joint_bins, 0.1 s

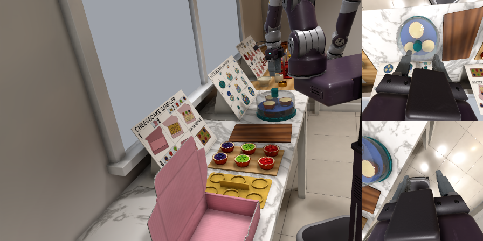R joints -8 2 75 84 -51 0 51, 425 -139 156, 33 5 -94, 13 -99 0, 69. L joints -10 24 29 90 1 38 -131, 457 120 240, -1 0 -100, -64 77 1, 56. Torso joints 826. Base. Camera -912 774 686, 91 -9 -39, -17 -97 -17

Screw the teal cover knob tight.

done
